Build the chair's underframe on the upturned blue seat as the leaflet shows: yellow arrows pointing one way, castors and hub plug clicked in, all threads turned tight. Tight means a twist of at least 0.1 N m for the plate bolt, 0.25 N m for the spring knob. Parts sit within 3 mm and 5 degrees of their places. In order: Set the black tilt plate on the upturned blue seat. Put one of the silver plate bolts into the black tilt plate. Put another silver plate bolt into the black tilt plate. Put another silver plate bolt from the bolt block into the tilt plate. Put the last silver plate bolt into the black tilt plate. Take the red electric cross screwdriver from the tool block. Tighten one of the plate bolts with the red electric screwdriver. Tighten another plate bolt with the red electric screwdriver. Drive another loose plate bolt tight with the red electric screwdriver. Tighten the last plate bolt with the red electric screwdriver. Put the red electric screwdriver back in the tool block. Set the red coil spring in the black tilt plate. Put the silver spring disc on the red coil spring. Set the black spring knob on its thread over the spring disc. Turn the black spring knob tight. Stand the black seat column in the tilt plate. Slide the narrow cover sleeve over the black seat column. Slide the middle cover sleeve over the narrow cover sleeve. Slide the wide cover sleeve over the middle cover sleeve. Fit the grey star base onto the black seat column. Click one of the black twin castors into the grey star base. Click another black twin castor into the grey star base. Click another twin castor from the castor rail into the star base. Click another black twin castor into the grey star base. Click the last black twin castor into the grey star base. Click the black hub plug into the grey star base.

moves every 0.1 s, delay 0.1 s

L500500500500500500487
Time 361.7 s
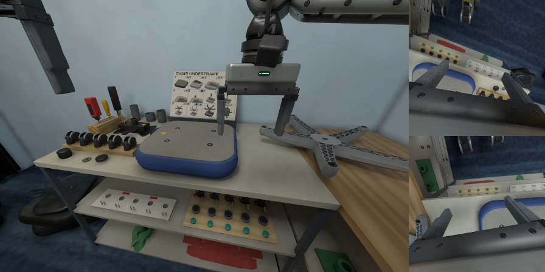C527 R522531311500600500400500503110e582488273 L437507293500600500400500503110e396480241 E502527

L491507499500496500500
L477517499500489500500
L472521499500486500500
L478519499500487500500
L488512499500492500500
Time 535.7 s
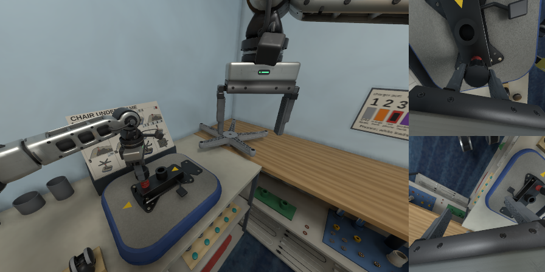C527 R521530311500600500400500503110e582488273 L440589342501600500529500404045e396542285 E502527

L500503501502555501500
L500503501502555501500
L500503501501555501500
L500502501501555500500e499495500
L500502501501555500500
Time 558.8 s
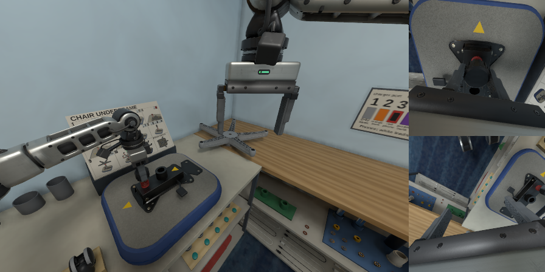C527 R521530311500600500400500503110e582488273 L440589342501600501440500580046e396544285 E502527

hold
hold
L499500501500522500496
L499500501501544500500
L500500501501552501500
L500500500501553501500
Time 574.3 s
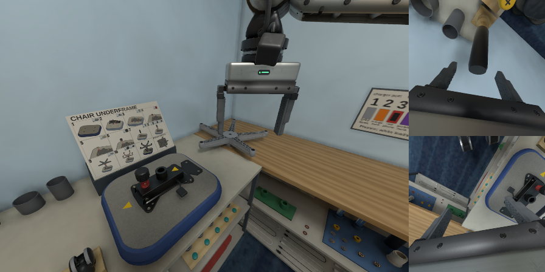C527 R521530311500600500400500503110e582488273 L295565291453586519462499408080e368534229 E502527

L487531501500498499500
L483538505
L482535506
L486526505501500500500
L491516503
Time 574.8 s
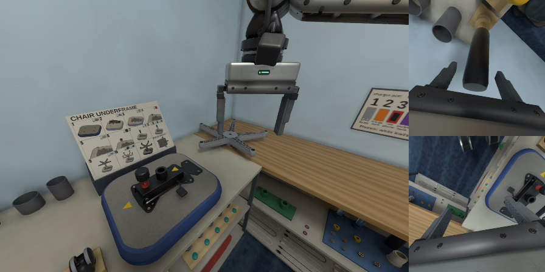C527 R521530311500600500400500503110e582488273 L289578292454587518463499407080e369536236 E502527

L496507502
hold
L500500500
L500500500500500500460
L500500500500500500460
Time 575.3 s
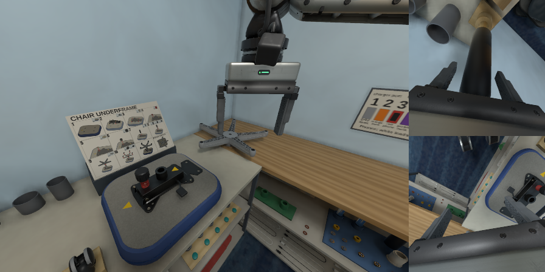C527 R521530311500600500400500503110e582488273 L286584293454587519463500407080e369537240 E502527

L500500500500500500460
L500500500500500500460
L500500500500500500490
L500500500500500500490
L500500500500500500490
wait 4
L500488500
L501476500
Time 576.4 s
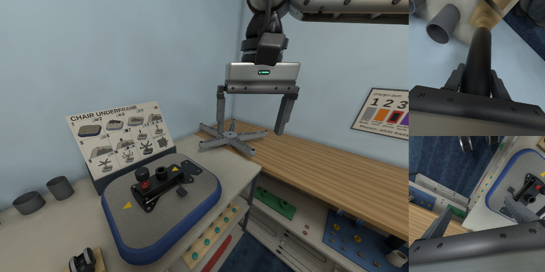C527 R521530311500600500400500503110e582488273 L285584293454587519463500407050e369537240 E502527

L506465503500502500500
L514460507500505501500
L527463513501509500500
L538468518501513500500
L545472520501514500500
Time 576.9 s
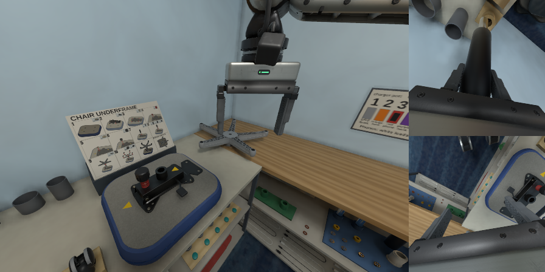C527 R522530311500600500400500503110e582488273 L294568297456587522454500411050e369535237 E502527

L547473521501513500500
L548474521501513500500
L548474521501513500500
L548475521501513500500
L549476521501513500500
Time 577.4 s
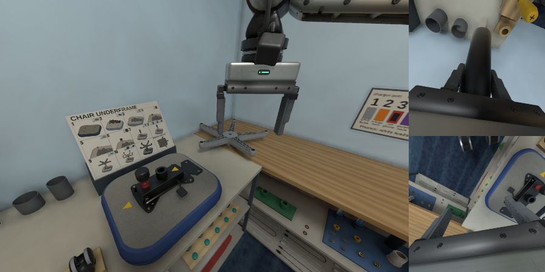C527 R521530311500600500400500503110e582488273 L316556307462587531436500423050e368534230 E502527

L550477521500512500500
L550477520500512500500
L550477520501512500500
L550478520501512500500
L551479520501512500500
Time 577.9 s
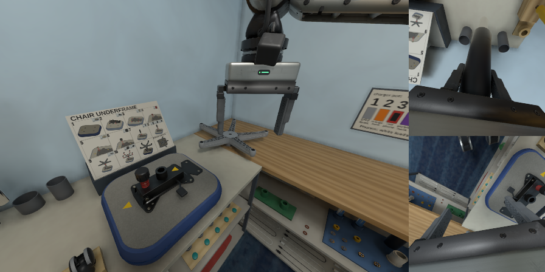C527 R521530311500600500400500503110e582488273 L344544318470587539420500441050e369534235 E502527

L551480519501512500500e504496519
L551481518501512500500e505494520
L551481518501512500500e506493523
L551482518500512500500e508493526
L551483518500511500500e509493526
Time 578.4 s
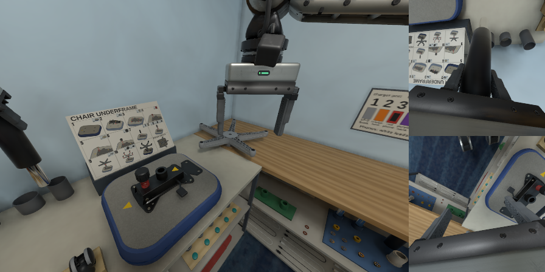C527 R522531311500600500400500503110e582489273 L371535329480587545408500460050e371531246 E502527

L551484518501511500500
L551484518501511500500
L552486517500511500500
L552487517500511500500
L552489517501512500500
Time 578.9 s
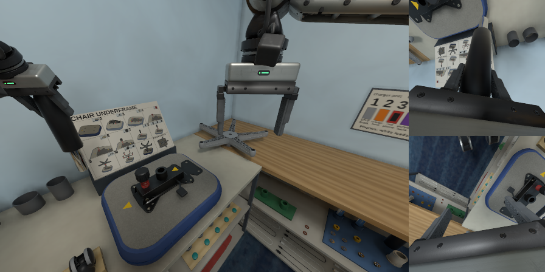C527 R521531311500600500400500503110e582488273 L395529338489587548403500477050e377527261 E502527

L552490517501512500500
L552492516501511500500
L553494516500511500500
L553497516500511500500
L552501516501511500500
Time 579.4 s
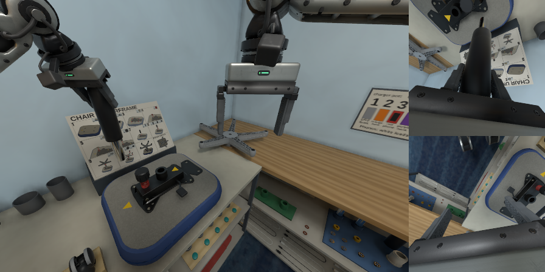C527 R521531311500600500400500503110e582488273 L426526348500587549400500501050e389523276 E502527

L550507515501511500500
L547513513500511500500
L539520510500509500500
L529524507501508500500
L517522504500507500500
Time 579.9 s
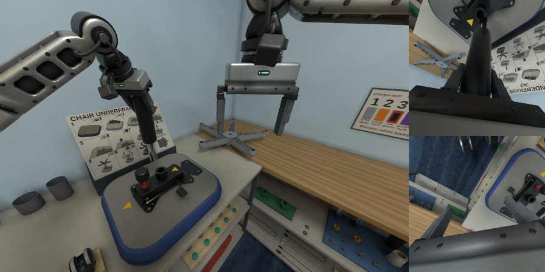C527 R521531311500600500400500503110e582488273 L451534356510587549402500519050e400524287 E502527

L508518501500505500500
L502511499500503500500
L500505498
L500499499
hold
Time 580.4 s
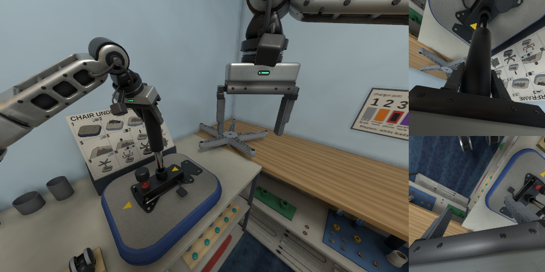C527 R521531311500600500400500503110e582488273 L454542357513587548403500526050e400529288 E502527

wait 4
L500497498
hold
hold
hold
L499500499
L499504498
L499505498
L499504499
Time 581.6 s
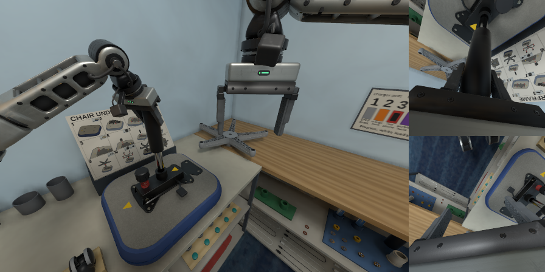C527 R521531311500600500400500503110e582488273 L454543356513587548403500526050e400530287 E502527

hold
hold
hold
L500497499
L500499499
L500501499
